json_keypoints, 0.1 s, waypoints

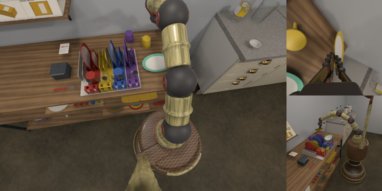R 801 -369 170, 26 -49 -83, 39 -74 55, 3. Base. Camera 34 160 838, 36 -17 -92, -44 -90 0
{"arm": {"points": [769.9, -311.0, 269.6, 796.8, -361.0, 163.3, 805.7, -377.8, 175.9]}, "base": [0.0, 0.0, 0.000]}

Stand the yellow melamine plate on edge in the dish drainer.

{"arm": {"points": [766.3, -236.4, 337.2, 803.4, -274.8, 229.3, 807.9, -291.8, 238.8]}, "base": [0.3, 0.6, -0.001]}
